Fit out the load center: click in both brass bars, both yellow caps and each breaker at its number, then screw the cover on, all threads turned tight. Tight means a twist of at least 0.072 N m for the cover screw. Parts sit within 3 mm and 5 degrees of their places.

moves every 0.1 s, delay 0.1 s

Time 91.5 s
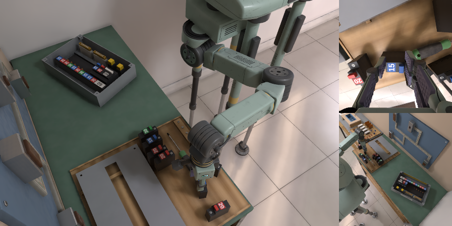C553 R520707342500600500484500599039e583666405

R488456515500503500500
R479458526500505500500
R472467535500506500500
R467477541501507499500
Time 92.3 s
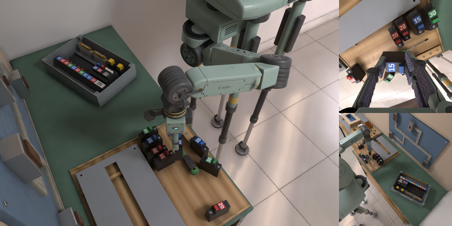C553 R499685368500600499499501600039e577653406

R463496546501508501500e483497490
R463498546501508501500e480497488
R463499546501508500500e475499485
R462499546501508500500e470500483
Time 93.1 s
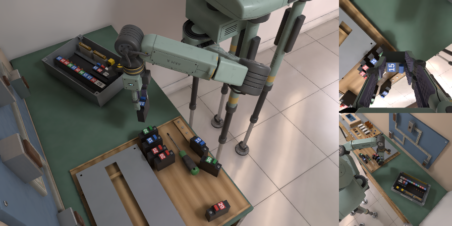C553 R469683406500600499522501598039e557649396

R464500545500508500500e456487495
R464500545500508500500e454487497
R463500546501508501500e446499494
R463500545501508501500e444501496
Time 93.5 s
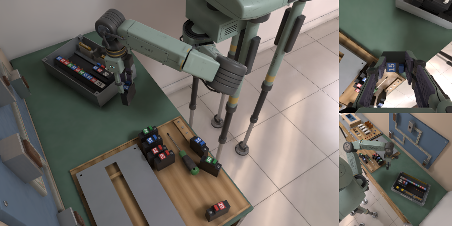C553 R454683425501600499533500594039e538644393

R463500545501508501500e444497502
R463499546500508501500e440501505
R463499546500508500500e439502509
R463500545500508500500e442500515
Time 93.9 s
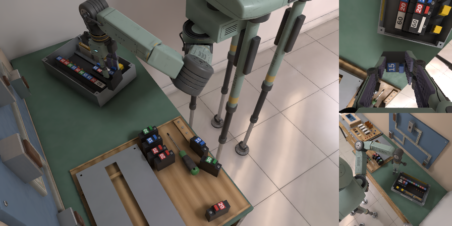C553 R439683444500600500543500590039e514644394

R463500545500507501500e442505517
R463500546500508501500e442507521
R463500545501508501500
R463501545500508501500
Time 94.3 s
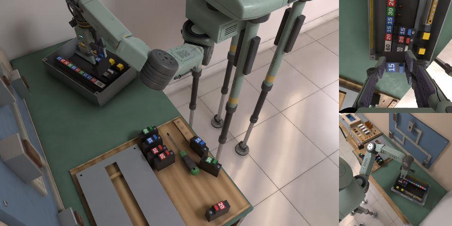C553 R424683462501600500553500585039e489645401

R466502542500507501500
R474507532500505501500
R483511520501504501500
R492508508
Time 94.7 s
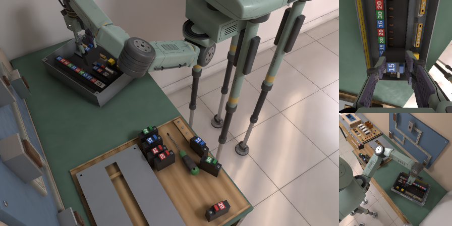C553 R412685478500600499560500580039e472644413

hold
hold
R500500499
hold
hold
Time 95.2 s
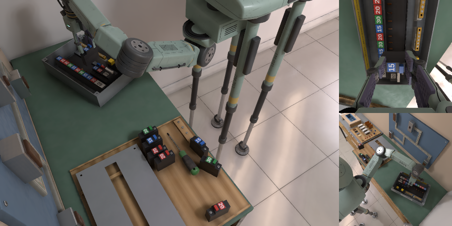C553 R410687479500600500561500579039e470646414

R500509499
R501521499
R501537499
R501544499
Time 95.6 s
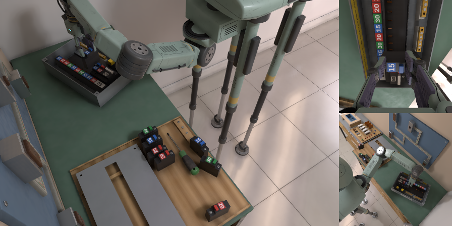C553 R410693479500600500561500579039e470647413

R501539499
R500528499
R500519500500500500500
R500515500
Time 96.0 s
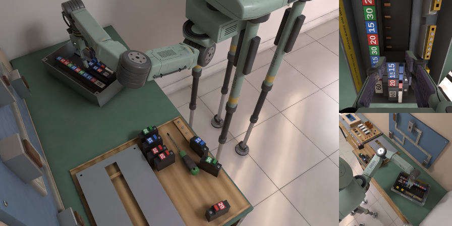C553 R411707479500600500561500579039e469654410

R500512500
R500515500
R500516499
R500515499
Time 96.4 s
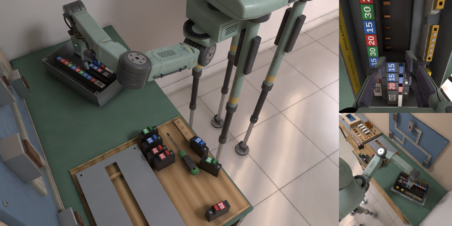C553 R411709479499600500561500579039e469655410

R500510499
R500505499
R500501499
R500498499
R500497499
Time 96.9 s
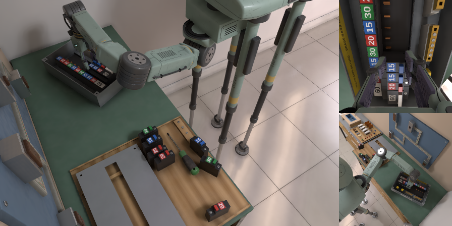C553 R411709479500600500561500579039e469655410

hold
hold
R500497499500500499510
R500497499500500499509
hold
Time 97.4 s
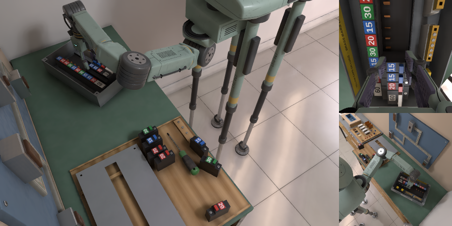C553 R411709479500600500561500579041e469655410

hold
hold
hold
R500495500
R501486499
